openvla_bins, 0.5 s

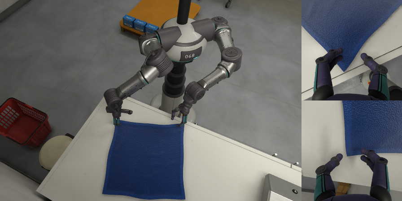R -145 86 947, 0 55 84, -8 84 -54, 32, tips 0 -22 96, 8 21 97, -8 21 97. L 114 95 938, -40 78 48, -57 -63 53, 32, tips 0 22 96, 8 -21 97, -8 -21 97. Camera 884, 0 -54 -84

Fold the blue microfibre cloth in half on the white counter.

129 131 129 128 128 127 98 128 128 128 128 128 128 128 128 128 130 132 129 126 129 130 100 128 128 128 128 128 128 128 128 128
